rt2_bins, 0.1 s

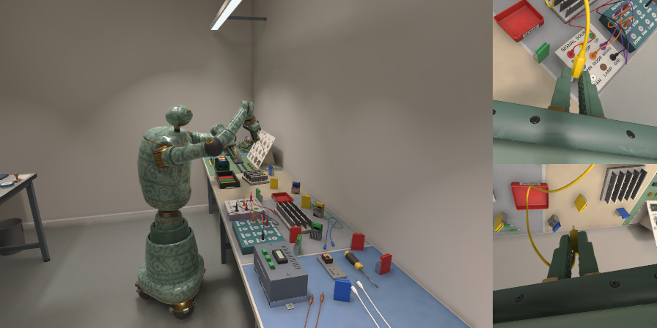R 577 -76 396, 22 43 -88, -62 75 21, 10. L 450 -37 277, 52 -49 -70, -63 -77 7, 11. Base. Camera 598 -1725 730, -4 96 -28, 100 4 -1

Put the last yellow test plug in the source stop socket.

0 128 105 124 124 130 119 255 143 117 135 122 113 124 254 128 128 128
